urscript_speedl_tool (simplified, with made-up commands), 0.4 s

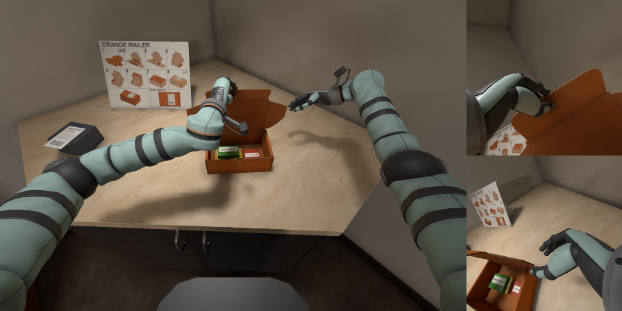R 215 359 549, -87 44 -23, -6 38 92, 35, tips 13 16 104, 18 63 105, 3 63 105. L -4 268 489, 29 54 79, 5 82 -57, 0, tips 16 -33 104, 24 -44 106, 4 -42 105. Base. Head 0 45. Camera 532, 0 74 67, 100 0 0

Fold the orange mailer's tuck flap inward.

right: speedl(in_tool([-0.001, 0.002, -0.001, 0.00, 0.00, 0.00]), a=5)
right: rq_move(145)
right: set_thumb([0.000, 0.000, 0.000])
right: set_index([0.000, 0.000, 0.000])
right: set_middle([0.000, 0.000, 0.000])
left: speedl(in_tool([-0.001, 0.059, 0.006, 0.68, -0.01, 0.26]), a=5)
left: rq_move(255)
left: set_thumb([-0.001, -0.002, -0.002])
left: set_index([0.000, 0.002, -0.001])
left: set_middle([-0.001, 0.002, -0.001])
set_base([0.000, 0.000, 0.000])
set_head([0.00, 0.00])
